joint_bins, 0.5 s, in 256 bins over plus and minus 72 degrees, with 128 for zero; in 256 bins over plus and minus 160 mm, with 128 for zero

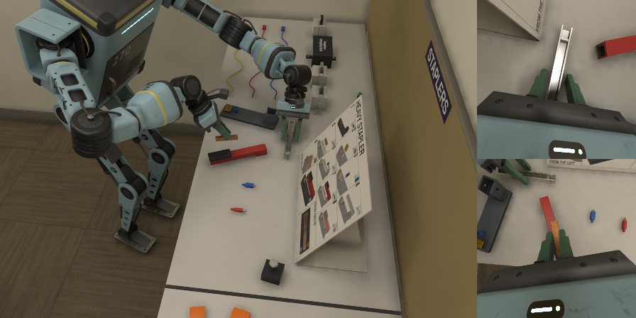R joints 107 41 -95 120 -129 66 50, 519 -109 114, 51 23 -83, 56 -82 12, 12. L joints 87 9 -54 45 -109 71 -50, 669 63 17, 13 -46 -88, -96 -28 1, 36. Torso joints 426. Base. Camera 1010 -1040 1087, -30 63 -72, 90 44 0

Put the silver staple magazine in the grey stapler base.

128 128 128 128 128 128 128 17 128 128 128 128 128 128 128 28 128 128 128 128
